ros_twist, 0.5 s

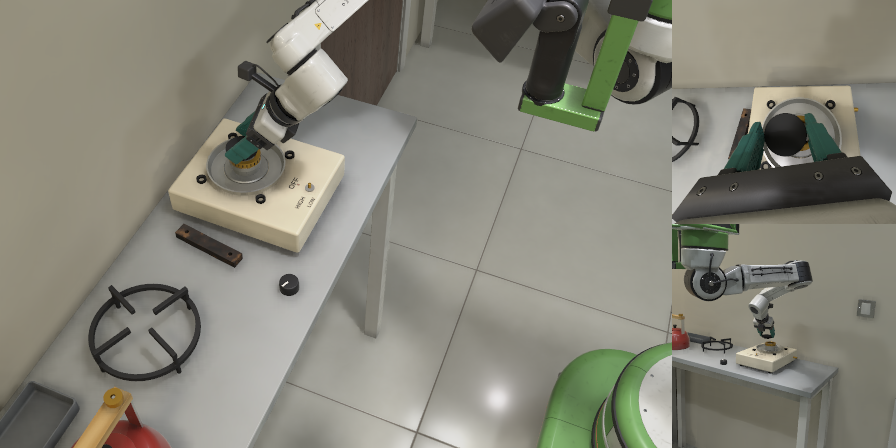R 936 117 157, 64 12 -76, 19 -98 0, 57. Base. Camera 402 950 1109, 24 -59 -77, -92 -39 1

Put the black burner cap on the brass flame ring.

twist: {linear: {x: 0.013, y: -0.029, z: -0.014}, angular: {x: 0.00, y: 0.00, z: -0.03}}
gripper: {position: 0.047}
cmd_vel: {linear: {x: 0.000, y: 0.000}, angular: {z: 0.000}}
